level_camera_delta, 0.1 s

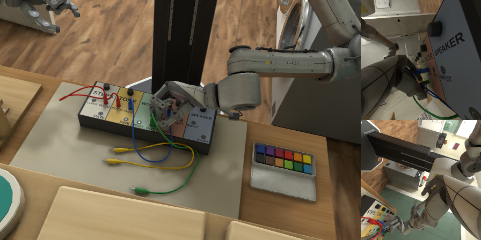R -236 495 685, 84 35 -41, 44 -1 90, 39, tips 13 13 128, 16 89 130, 6 47 80, -11 44 72. L -7 632 500, -72 51 -46, 54 1 -84, 0, tips 18 -39 122, 19 -64 123, 7 -47 76, -11 -44 67. Base. Camera 1466, 7 78 62, 100 -10 0

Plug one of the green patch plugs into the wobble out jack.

R500500500500500500500 L512474507502498501504t499504501i499497501m500500505r500500504
